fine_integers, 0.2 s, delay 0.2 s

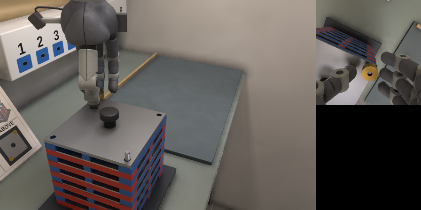R 644 191 201, 0 -1 -100, 60 -80 0, 40, tips 0 -33 176, 30 29 178, 0 30 178, -30 30 178. Base. Camera 270 530 462, 47 -72 -51, -82 -57 4
64443,19143,20134,29745,9948,-36,3968,0,-3291,17551,3034,2948,17780,0,3007,17803,-3035,2962,17806,0,0,0

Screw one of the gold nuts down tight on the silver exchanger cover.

64370,18966,20140,23176,21186,-27,3875,0,-3276,17560,3034,2965,17775,0,3021,17786,-3034,2970,17794,4,0,-4
